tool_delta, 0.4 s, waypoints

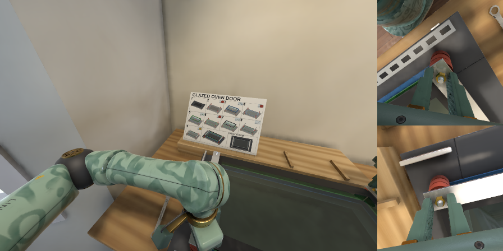R 651 404 266, 0 100 0, -38 0 -93, 21. L 22 406 140, -1 100 0, -37 -1 93, 21. Base. Head 0 30. Camera 535, 0 50 87, 100 0 0

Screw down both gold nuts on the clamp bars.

R500500500500500402500 L499500500500501403500 B500500500
